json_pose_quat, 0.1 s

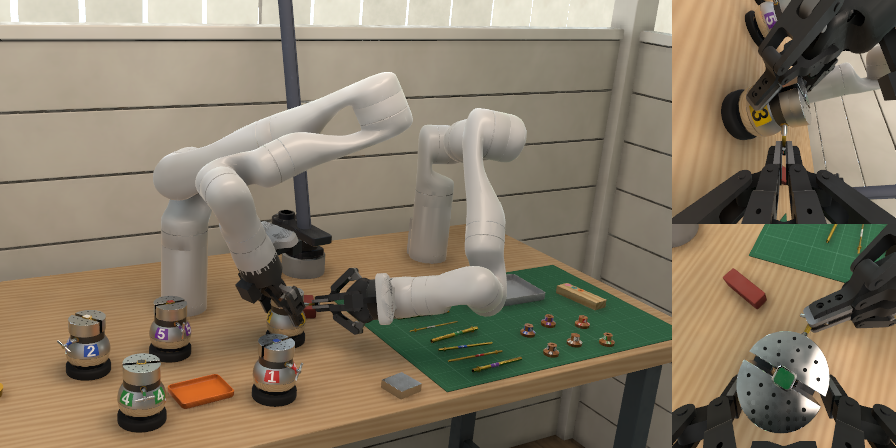R 287 -240 66, -11 49 -87, 98 21 -1, 70. L 317 -161 78, -82 -49 -30, -40 12 91, 4. Camera 1543 -1055 747, -76 56 -32, 58 81 6
{"right": {"position": [0.287, -0.240, 0.066], "rotation": [0.203, -0.606, -0.752, -0.160], "gripper": 0.070}, "left": {"position": [0.317, -0.161, 0.078], "rotation": [0.554, 0.630, -0.503, -0.208], "gripper": 0.004}}

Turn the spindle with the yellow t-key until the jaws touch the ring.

{"right": {"position": [0.286, -0.239, 0.065], "gripper": 0.064}, "left": {"position": [0.316, -0.161, 0.079], "rotation": [0.530, 0.627, -0.551, -0.149], "gripper": 0.000}}
